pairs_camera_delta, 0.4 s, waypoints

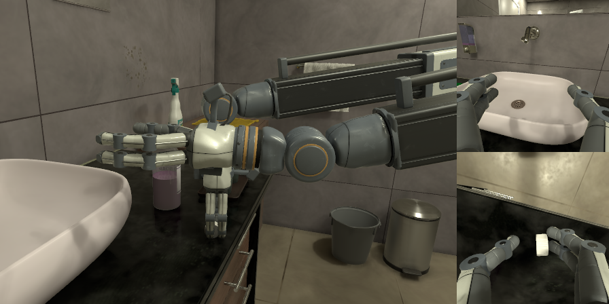R -25 150 696, -3 96 27, 2 28 -96, 40, tips 0 -29 146, 12 28 147, -12 29 147. L -138 -20 461, -99 -9 5, 7 -26 96, 104, tips 0 61 145, 12 -60 146, -12 -60 146. Camera 356, 3 -96 -27

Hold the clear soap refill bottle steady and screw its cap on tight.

R: position x=+0 y=-23 z=-27 rotation rx=-0.2 ry=-0.3 rz=+1.0 grip=+15 thumb thumb_x=+0 thumb_y=-8 thumb_z=+0 index index_x=+0 index_y=+7 index_z=+0 middle middle_x=+0 middle_y=+7 middle_z=+0 | L: position x=+0 y=+0 z=+0 grip=-1 thumb thumb_x=+0 thumb_y=+0 thumb_z=+0 index index_x=+0 index_y=+0 index_z=+0 middle middle_x=+0 middle_y=+0 middle_z=+0
